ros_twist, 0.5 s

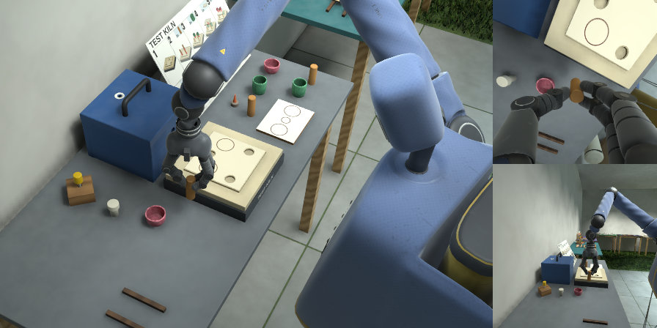R 577 91 942, 0 0 -100, -78 -63 -1, 13, tips 0 -19 176, 15 18 178, -15 16 178. Base. Camera -203 842 2164, 42 -54 -73, -75 -66 5

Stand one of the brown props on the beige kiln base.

twist: {linear: {x: -0.052, y: -0.191, z: 0.044}, angular: {x: 0.00, y: 0.00, z: -0.03}}
gripper: {position: 0.000}
thumb: {thumb_x: 0.000, thumb_y: 0.000, thumb_z: 0.000}
index: {index_x: 0.000, index_y: 0.000, index_z: 0.000}
middle: {middle_x: 0.000, middle_y: 0.000, middle_z: 0.000}
cmd_vel: {linear: {x: 0.000, y: 0.000}, angular: {z: 0.000}}
